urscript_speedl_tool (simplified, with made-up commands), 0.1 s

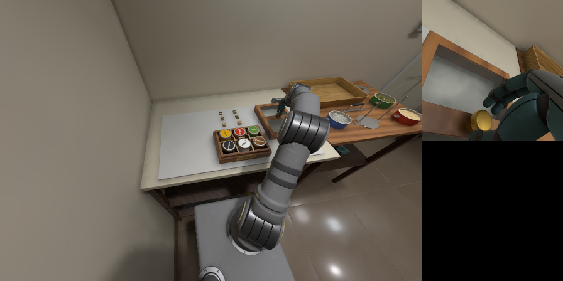R 374 503 600, 0 100 0, 35 0 94, 31, tips 13 18 104, 20 61 105, 5 62 105. Base. Camera 586, 0 78 63, 100 0 0

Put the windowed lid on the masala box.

speedl(in_tool([0.000, 0.000, 0.000, 0.00, 0.00, 0.00]), a=5)
rq_move(182)
set_thumb([0.000, 0.015, 0.000])
set_index([-0.003, -0.013, 0.000])
set_middle([0.000, 0.000, 0.000])
set_base([0.000, 0.000, 0.00])
